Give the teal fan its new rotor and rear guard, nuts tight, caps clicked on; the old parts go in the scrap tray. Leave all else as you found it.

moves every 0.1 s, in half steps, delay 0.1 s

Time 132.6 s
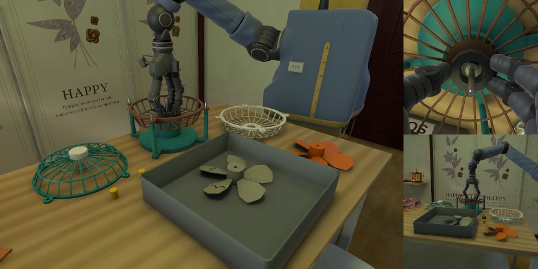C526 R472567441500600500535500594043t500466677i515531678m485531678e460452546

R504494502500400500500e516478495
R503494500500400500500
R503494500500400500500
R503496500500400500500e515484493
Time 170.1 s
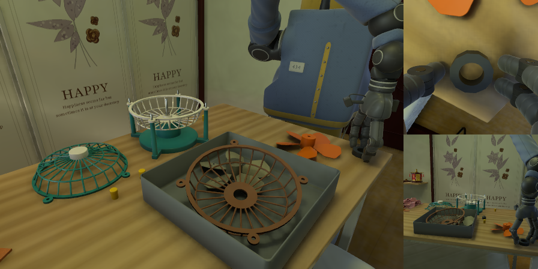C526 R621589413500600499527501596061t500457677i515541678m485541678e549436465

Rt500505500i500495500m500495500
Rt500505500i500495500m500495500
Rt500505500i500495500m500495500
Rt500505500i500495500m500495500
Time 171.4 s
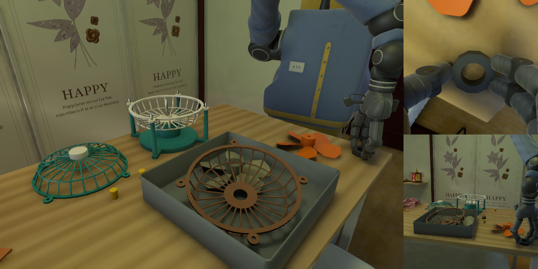C526 R621589413500600499527501596043t500467676i515532678m485534678e549436465

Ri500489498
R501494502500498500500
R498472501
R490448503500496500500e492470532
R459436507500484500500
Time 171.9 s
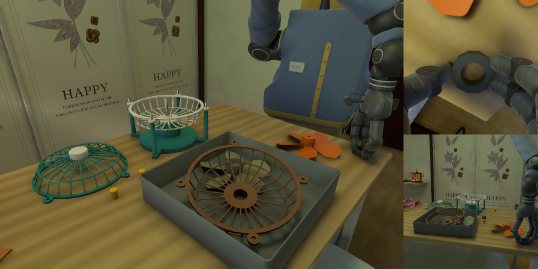C526 R621588413500600500526500596043t500467676i515532678m485533678e548435466

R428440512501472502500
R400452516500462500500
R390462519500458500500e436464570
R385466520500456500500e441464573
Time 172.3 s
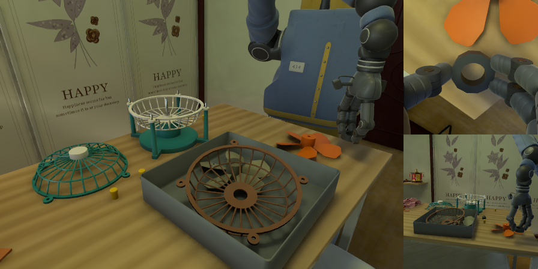C526 R608576416500600499509501600043t500467676i515532678m485533678e540426479

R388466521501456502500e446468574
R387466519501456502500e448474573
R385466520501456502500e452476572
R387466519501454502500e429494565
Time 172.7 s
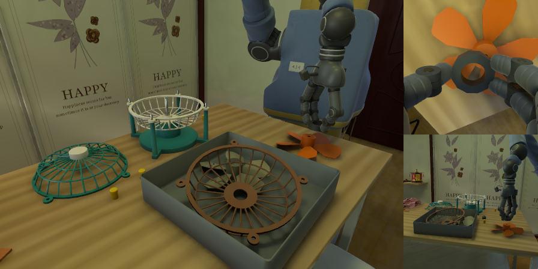C526 R584569420500600499477501597043t500467676i515532678m485533678e527419495

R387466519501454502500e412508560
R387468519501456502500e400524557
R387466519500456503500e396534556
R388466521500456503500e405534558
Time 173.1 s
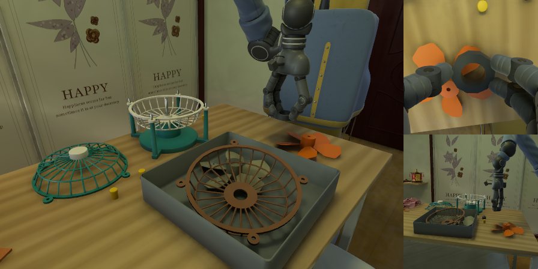C526 R559562424501600500447501585043t500467676i515532678m485533678e510419509

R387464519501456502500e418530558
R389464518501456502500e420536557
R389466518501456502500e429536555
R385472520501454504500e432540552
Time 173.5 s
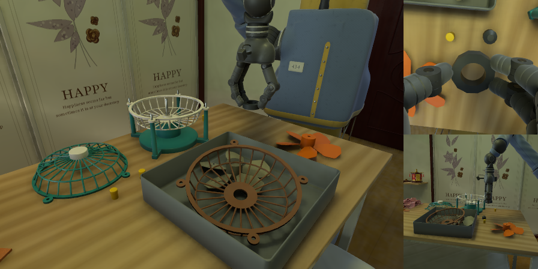C526 R535555428501600500423501564043t500467676i515532678m485533678e491426523

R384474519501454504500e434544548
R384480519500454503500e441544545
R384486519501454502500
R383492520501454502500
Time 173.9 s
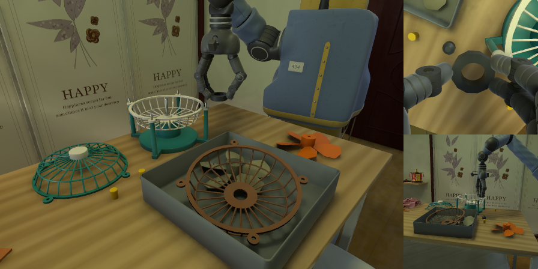C526 R511551433501600500406501535043t500467676i515532678m485533678e477435535

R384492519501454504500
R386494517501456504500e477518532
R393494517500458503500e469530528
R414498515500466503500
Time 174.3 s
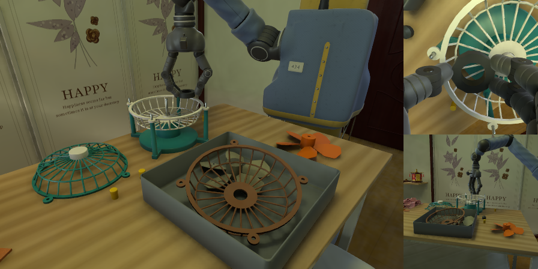C526 R486550437501600500400501503043t500467676i515532678m485533678e472438544

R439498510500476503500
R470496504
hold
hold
